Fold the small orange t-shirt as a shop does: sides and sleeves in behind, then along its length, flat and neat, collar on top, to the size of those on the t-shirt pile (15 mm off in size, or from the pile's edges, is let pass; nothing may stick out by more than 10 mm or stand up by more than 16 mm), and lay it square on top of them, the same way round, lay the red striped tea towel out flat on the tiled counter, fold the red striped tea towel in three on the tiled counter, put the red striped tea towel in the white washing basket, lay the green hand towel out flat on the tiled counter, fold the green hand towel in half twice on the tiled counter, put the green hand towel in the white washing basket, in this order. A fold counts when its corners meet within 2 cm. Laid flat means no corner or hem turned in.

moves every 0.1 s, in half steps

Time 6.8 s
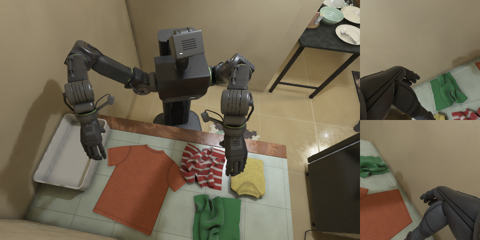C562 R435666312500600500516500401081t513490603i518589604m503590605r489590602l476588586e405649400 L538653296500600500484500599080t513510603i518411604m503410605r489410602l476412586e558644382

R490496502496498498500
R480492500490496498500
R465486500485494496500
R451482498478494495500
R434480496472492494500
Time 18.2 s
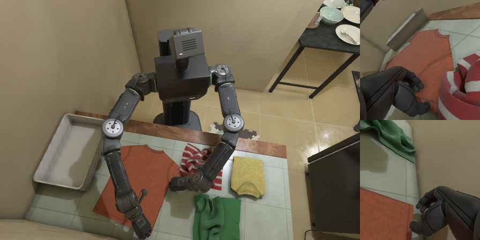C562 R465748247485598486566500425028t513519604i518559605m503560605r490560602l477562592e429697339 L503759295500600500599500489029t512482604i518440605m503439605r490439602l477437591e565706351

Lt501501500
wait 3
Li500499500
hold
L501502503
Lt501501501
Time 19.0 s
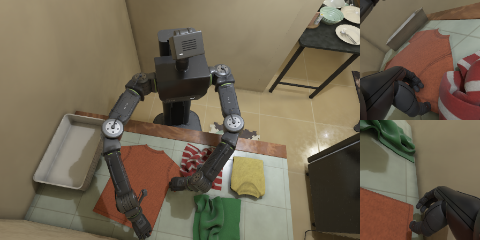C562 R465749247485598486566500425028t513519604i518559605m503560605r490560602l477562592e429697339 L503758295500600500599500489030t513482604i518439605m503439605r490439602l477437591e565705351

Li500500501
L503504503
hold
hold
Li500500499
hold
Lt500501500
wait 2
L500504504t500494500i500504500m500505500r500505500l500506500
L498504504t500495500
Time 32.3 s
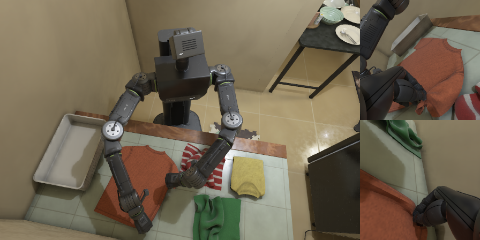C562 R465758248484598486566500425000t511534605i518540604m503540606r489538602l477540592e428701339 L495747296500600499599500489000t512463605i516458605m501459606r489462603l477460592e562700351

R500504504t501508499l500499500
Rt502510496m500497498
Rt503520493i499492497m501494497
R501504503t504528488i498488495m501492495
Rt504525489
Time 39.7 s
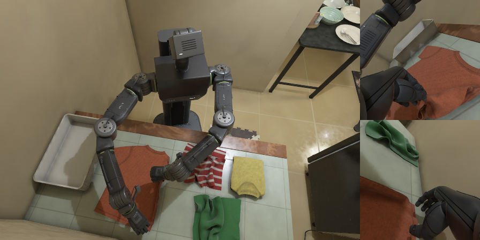C562 R462750251493599485573495432038t510514603i521564606m502564606r489561602l476564592e422700341 L479739302500600500599500489000t512463605i516458605m501459606r489462603l477460592e552697352

R520490509504482506500
R522494509505482504500t501500500r500501500
R526498511507480503500i499500500
R527502514508480501500
R529504514508480501500t501501500m500499499
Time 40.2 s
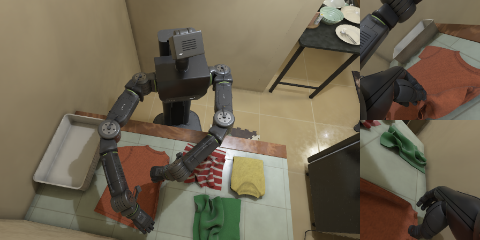C562 R467749253492599489583501444041t511512604i518566606m503566606r489566602l476568592e427701339 L479739302500600500599500489000t512463605i516458605m501459606r489462603l477460592e552697352

R522506514508482501500
R517510512506484501500
R511520509
R507528505502496501500
R505534504
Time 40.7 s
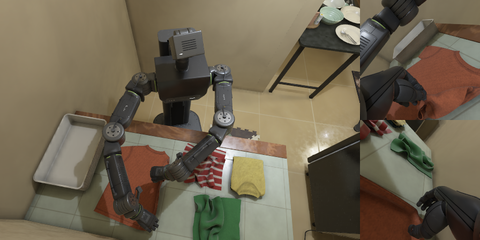C562 R470752254492599492588503452040t512513604i518566606m503565605r489566602l476568592e430704338 L479739302500600500599500489000t512463605i516458605m501459606r489462603l477460592e552697352

R502536505
R502526505
hold
hold
hold
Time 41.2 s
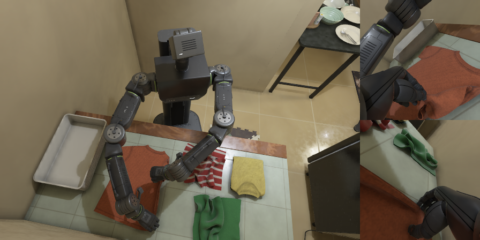C562 R470758254492599492588504452040t512513604i518566606m503565605r489566602l476568592e431706338 L479739302500600500599500489000t512463605i516458605m501459606r489462603l477460592e552697352

hold
Rt501503500i500496499m500498500r500497500l501498500
Rt501505500i500494499m500496500r500495500l501496500
Rl500496500
Rt500504500i500496500m500496500r500495500l500496500
Rt500503500i500496500m500496500r500495500l500496500
Rt500503500m500496500r500495500l500495500
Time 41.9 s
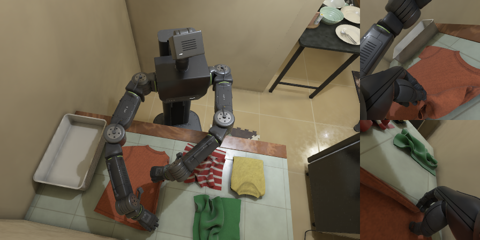C562 R470758254492599492588504452029t513518604i518559605m503560605r489560602l477562592e431706338 L479739302500600500599500489000t512463605i516458605m501459606r489462603l477460592e552697352

Rt500503500i500496500m500496500r500495500l500495500
Rt500503500i500496500m500496500r500495500l500495500
Rt500504500m500496500r500495500l500495500
Ri500496500m500496500r500495500l500495500
Rt500504500i500496500m500496500r500495500l500494500
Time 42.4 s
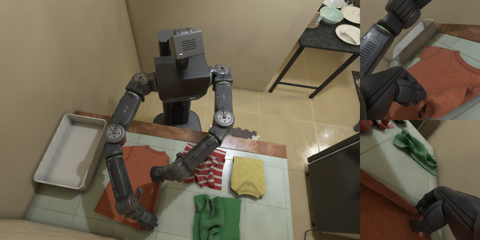C562 R470758254492599492588504452017t513523604i518553605m503553605r489551602l477554592e431706338 L479739302500600500599500489000t512463605i516458605m501459606r489462603l477460592e552697352

Rt500504500i500496500m500496500r500495500l500494500
Rt500504500i500496500m500496500r500495500l500494500
Rt500504500i500496500m500495500r500495500l500494500
Rt500504500i500496500m500495500r500495500l501494500
Rt500504500i500496500m500495500r500495500l501494500
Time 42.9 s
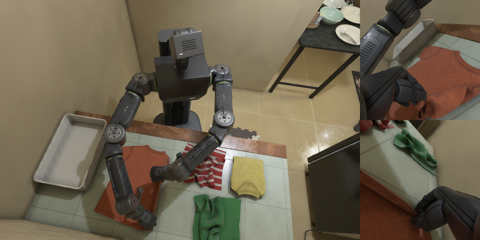C562 R470758254492599492588504452005t513529604i518547605m503547605r489543602l476544592e431706338 L479739302500600500599500489000t512463605i516458605m501459606r489462603l477460592e552697352

Rt500505500i500495500m500495500r500495500
Rt500505500i500495500m500495500
Rt500505500i499494499m500495500
Rt500507500i499494498m500495500
Rt500508499
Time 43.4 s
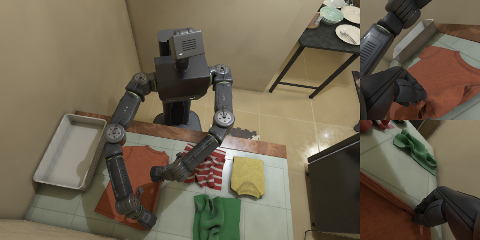C562 R470758254492599492588504452000t512532606i518543606m503539606r489538602l477540592e431706338 L479739302500600500599500489000t512463605i516458605m501459606r489462603l477460592e552697352

Ri500496499
Rt502517494i499490497m501496498
Rt503527487i498484493m501493496
Rt504533482i497480491m501492495
hold
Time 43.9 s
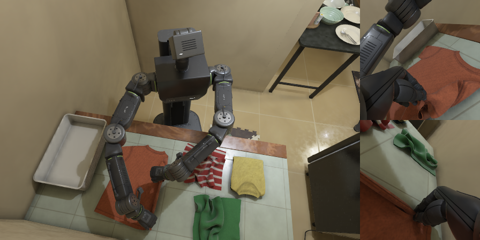C562 R470758254492599492588504452000t512535605i518543606m504536605r489538602l477540592e431706338 L479739302500600500599500489000t512463605i516458605m501459606r489462603l477460592e552697352

hold
hold
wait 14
R498490504499500497500
R495482507e497490503
R491476507498500495500
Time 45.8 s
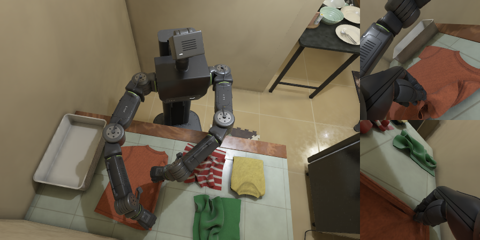C562 R470756255493599492588502452000t512535605i518543606m504536604r489538602l477540592e430706338 L479739302500600500599500489000t512463605i516458605m501459606r489462603l477460592e552697352

R488474508498498495500
R485474509497500492500
R483476508496500489500
R483480510494500489500
R481482509495500487500
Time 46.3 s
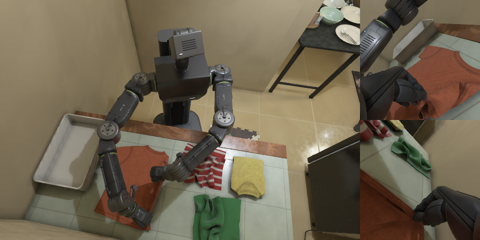C562 R466752256499599489588495452000t512535605i518543606m504536604r489538602l477540592e424704340 L479739302500600500599500489000t512463605i516458605m501459606r489462603l477460592e552697352

R480486511497500488500
R483488510497500488500
R485492511496500489500
R485494509497500492500
R491496507498500495500
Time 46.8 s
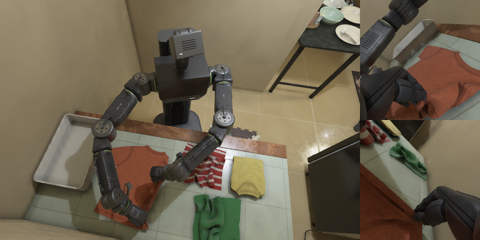C562 R463750257507599486587488453000t512535605i518543606m504536604r489538602l477540592e418705343 L479739302500600500599500489000t512463605i516458605m501459606r489462603l477460592e552697352

hold
hold
hold
R496498505500502496500 L498500506
R491498507501506494500 L492500508
R485498509499510491500 L487500510
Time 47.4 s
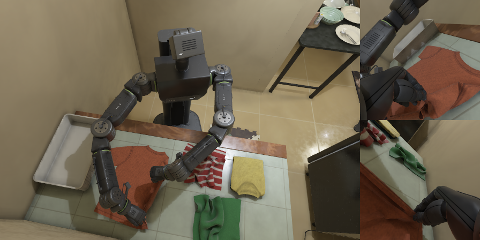C562 R462750257509599486586485452000t512535605i518543606m504536604r489538602l477540592e416706344 L478739302500600500599500489000t512463605i516458605m501459606r489462603l477460592e551698352

R483498508499512491500 L485500509
R483500508500512489500 L483500510
R483502510500512489500 L483502510
R481502509498514488500 L483502510498500499500
R481504509498514488500 L483504508
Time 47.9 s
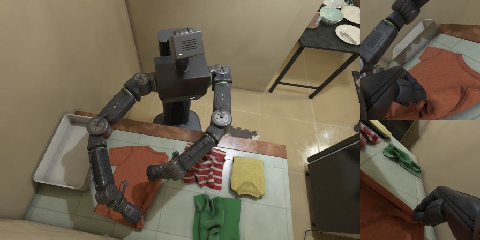C562 R458750258515598485580479444000t512535605i518543606m504536604r489538602l477540592e411707347 L474739304500600500599500489000t512463605i516458605m501459606r489462603l477460592e549698352

R481504509499516487500 L483504510498498499500
R481504509499516487500 L483504510500496500500
R483506510501514487500 L483504510500494500500
R483508508501514487500e484506513 L485506509500492500500
R486510507501514487500 L485506509500492500500
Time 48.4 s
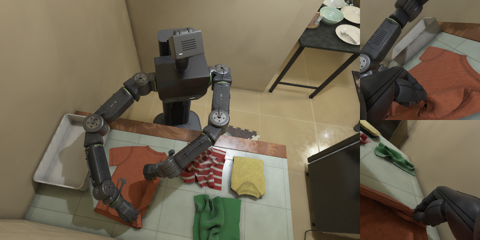C562 R454752260523596483571472436000t512536605i518543606m504536604r489538602l477540592e405709351 L470741305500600500600500492000t512463605i516458605m501459606r489462603l477460592e547698352

R486510507501514487500 L485508509500492500500
R488510508501512487500 L487506510500492500500
R488510508501512487500 L488508508500492500500
R491510505500512489500 L491506507
R491510505499510491500 L493506506499494502500
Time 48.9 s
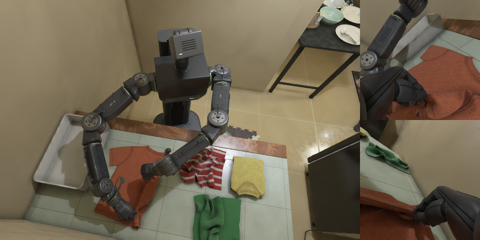C562 R451754260529594481563466430000t512536605i518543606m504536604r489538602l477540592e402711354 L467742306501600500600499497000t512463605i516458605m501459606r489462603l477460592e546698352

L496504505
hold
hold
hold
hold
R499498506t504530484i498481491m500495496
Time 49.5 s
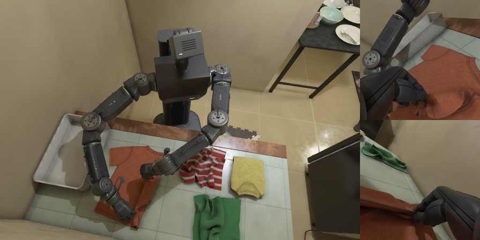C562 R450755260531593480559464428000t512536605i518543606m504536604r489538602l477540592e401712355 L466743306500600500600500499000t512463605i516458605m501459606r489462603l477460592e546699352

R496496509t503519491i499489495m500502499r500505501l499504500
R493496510t501500498i500505500m499513501r500509500l497514501
R491496511502502501500t500487500i499510499m500521503r500516500l499516501
R489496511t500485500i499513499m499515501r500511500l500512500
R487494510t500486500i499510499m500509500r500509500
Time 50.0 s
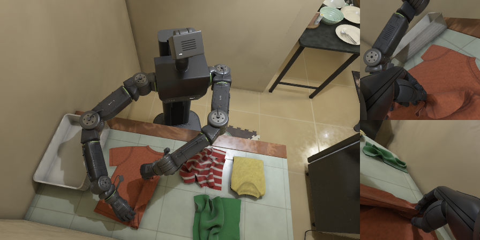C562 R448755262531593480559465427018t513524604i518555605m504554606r489553602l476556593e399711357 L466743306500600500600500499000t512463605i516458605m501459606r489462603l477460592e546699352

R487492510t500495500i500504500l501503499
R485492509
R485492509
R486490507
R488490508
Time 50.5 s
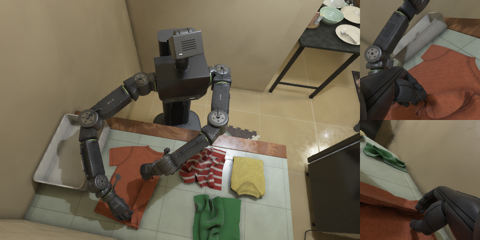C562 R445754263531593480559465427023t513522604i518557605m504556605r489557602l477558592e398711359 L466743306500600500600500499000t512463605i516458605m501459606r489462603l477460592e546699352

R489490506
R491490507
R491490507
hold
hold
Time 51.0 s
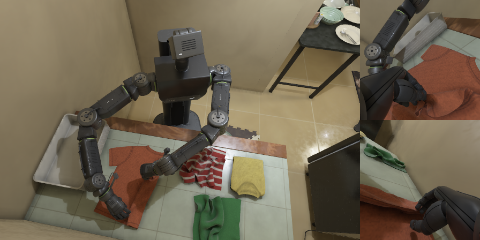C562 R443753264531593481559465427022t513522604i518557605m504556605r489557602l477558592e396711360 L466743306500600500600500499000t512463605i516458605m501459606r489462603l477460592e546699352

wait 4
R504498502
hold
hold
hold
R495484507496498509500
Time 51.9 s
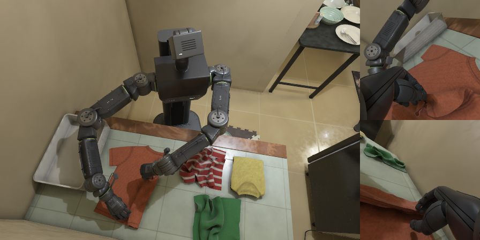C562 R443753264531593481559465427022t513522604i518557605m504556605r489557602l477558592e397711360 L466743306500600500600500499000t512463605i516458605m501459606r489462603l477460592e546699352

R488470512495496517500
R481456518491496527500
R477452523491494531500e487460516 Le496504500
R469444526492494534500
R464440528495494533500
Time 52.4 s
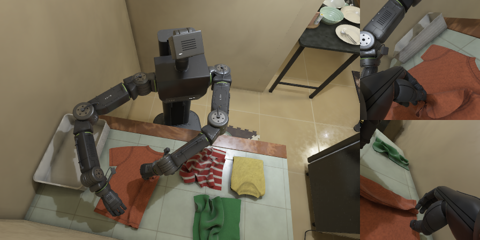C562 R437744268513596476568474431022t513522604i518557605m504557605r489557602l477558592e394704363 L466743306500600500600500499000t512463605i516458605m501459606r489462603l477460592e546699352

R455436533499496528500
R449434537503498523500
R443430541505500519500
R437430545505500519500
R434428548506500518500
